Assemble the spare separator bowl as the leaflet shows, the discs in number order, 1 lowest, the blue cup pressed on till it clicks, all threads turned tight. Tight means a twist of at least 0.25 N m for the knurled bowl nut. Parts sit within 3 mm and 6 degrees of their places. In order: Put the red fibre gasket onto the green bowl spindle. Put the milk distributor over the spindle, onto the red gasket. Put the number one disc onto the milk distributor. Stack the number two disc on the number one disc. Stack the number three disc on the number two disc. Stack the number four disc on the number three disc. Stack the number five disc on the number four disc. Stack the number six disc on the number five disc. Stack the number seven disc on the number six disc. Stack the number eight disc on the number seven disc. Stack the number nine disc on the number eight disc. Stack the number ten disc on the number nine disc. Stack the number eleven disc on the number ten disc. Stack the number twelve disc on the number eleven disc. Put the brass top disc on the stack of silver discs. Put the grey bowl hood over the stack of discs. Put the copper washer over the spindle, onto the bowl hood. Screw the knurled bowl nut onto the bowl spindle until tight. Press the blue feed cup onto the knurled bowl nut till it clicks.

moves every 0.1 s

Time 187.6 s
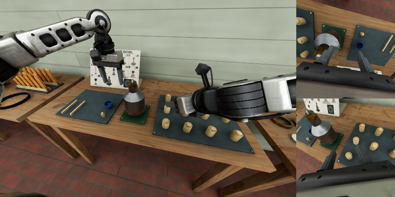C539 R526564323472565570593500537058e602497261 L459557348500600500402500520068e405519306

L477522504500481500500
L480525507500481500500
L482527510500481500500
L484529512500481500500
L485530513500481500500
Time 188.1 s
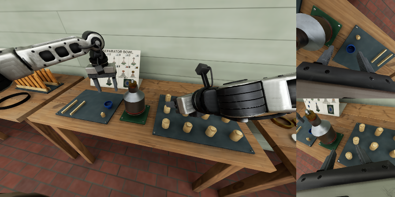C539 R526564323472565570593500537058e602497261 L449571353500600500401500484068e399525302

L485530514500481500500
L485530514500481500500
L485530514500481500500
L485529513500482500500
L486527512500483500500
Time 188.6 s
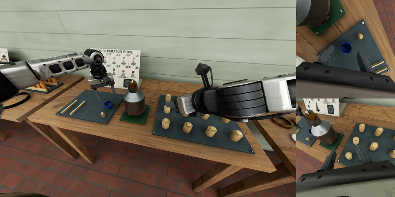C539 R526564323472565570593500537058e602497261 L441587361500600500413500451068e399531302

L490521510501486500500
L493514507501491500500
L496507503500495500500
L499502501
hold
hold
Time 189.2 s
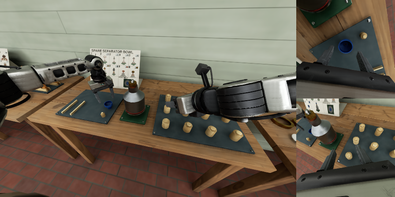C539 R526564323472565570593500537058e602497261 L439593363500600500420500440068e399533303

hold
hold
L500508500
L500516500500501501500
L500521499
L501520499
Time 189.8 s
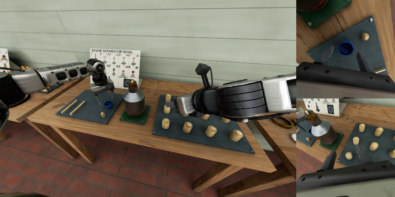C539 R526564323472565570593500537058e602497261 L439597363500600500419499441068e400535303

L501516500
L500512500
L500507500
hold
hold
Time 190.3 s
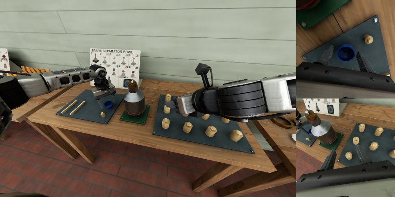C539 R526564323472565570593500537058e602497261 L439604363499600500419499441068e400537303

hold
L500500500500500500460
L500500500500500500460
L500500500500500500460
L500500500500500500490
L500494500500500500490
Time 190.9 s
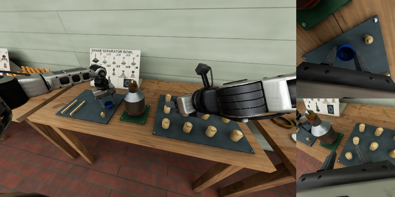C539 R526564323472565570593500537058e602497261 L439604363499600500419499441049e400537303

L500482500500500500490
L505470499
L513462497
L520457496
L525455495
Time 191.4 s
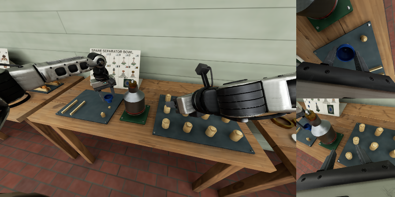C539 R526564323472565570593500537058e602497261 L444588362500600500419500441049e401532304

L527456494
L528456494
L528455494e517478509
L528455494
L528456494
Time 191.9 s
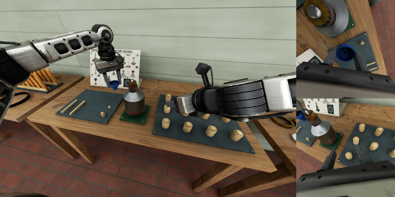C539 R526563323472565570593500537058e602497261 L457565359499600500419499441049e409521308

L529457494
L532463494e524475506
L538474492e526478506
L537486492e525486506
L530496494
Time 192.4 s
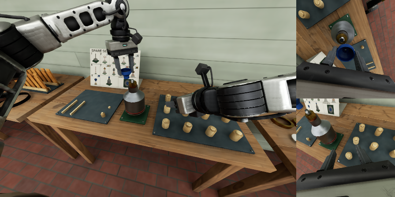C539 R526564323472565570593500537058e602497261 L477547354499600500419499441049e422511312

L518501497
hold
L501501500
hold
hold
L501504499
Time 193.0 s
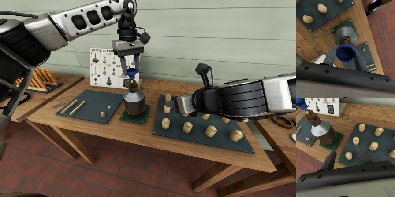C539 R526564323472565570593500537058e602497261 L481547353500600500419499441049e425511313

L501508499
L500510499
L500510500
L500510500
L500510500
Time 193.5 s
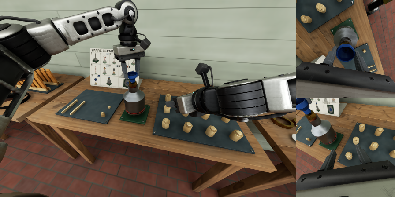C539 R526564323472565570593500537058e602497261 L482551353500600500419500441049e424513313

L500513500
L500517500
hold
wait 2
L501512500
L501508500
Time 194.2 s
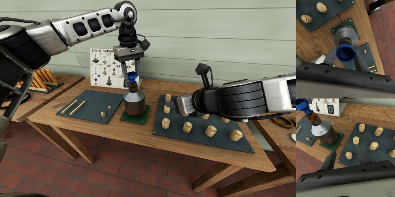C539 R526564324472565571593500537058e602497262 L482551354500600501419501441049e424513314

L501503500
L501500500
L501499500
hold
hold
L501499500499500501540
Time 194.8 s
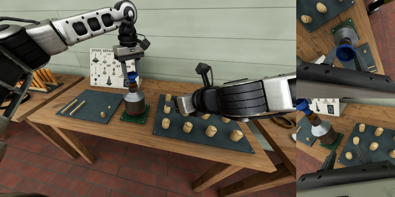C539 R526563323472565570593500537058e602497261 L482551353500600501419500441049e424513313

L501499500499500501540
L500499500499500501540
L499500499499500500521
L500500500500500500500
L500500500
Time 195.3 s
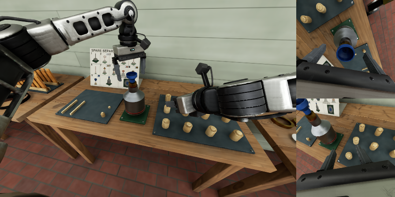C539 R526564323472565570593500537058e602497261 L482551353499600500419499441110e425513313

L500494500
L500483500
L493474500e500480494
L481470499e490477489
L466475498e478481485
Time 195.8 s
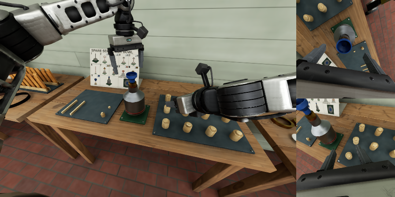C539 R526564323472565570593500537058e602497261 L479543353499600500419499441110e423506311

L454487497e469492484
L449494497e465496482
L450496497e467497481
L458497497e474500484
L468498498
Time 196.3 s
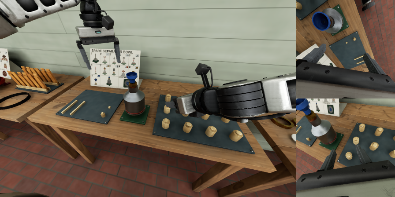C539 R526564323472565570593500537058e602497261 L453537352500600500419500441110e407504302

L480499500
L492499500
hold
hold
hold
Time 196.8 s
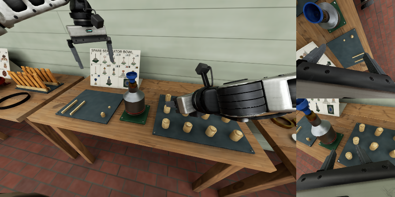C539 R526564323472565570593500537058e602497261 L448536352499600500419499441110e404504300

hold
hold
hold
hold
hold
